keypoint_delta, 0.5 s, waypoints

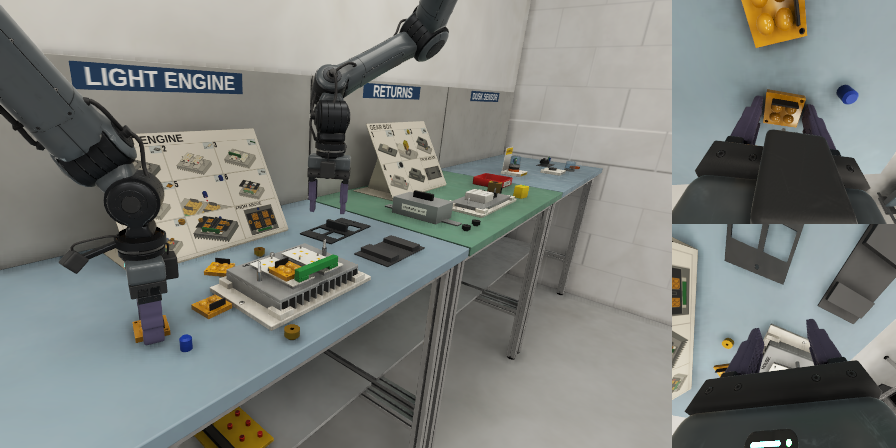R -7 266 906, 0 100 0, 100 0 -10, 61. L -277 368 545, 0 100 0, 50 0 -86, 58. Base. Camera 381, 2 32 95, 100 -5 0

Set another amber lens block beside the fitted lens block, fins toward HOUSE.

R500500500 L506486506491499517507499482 B500500500
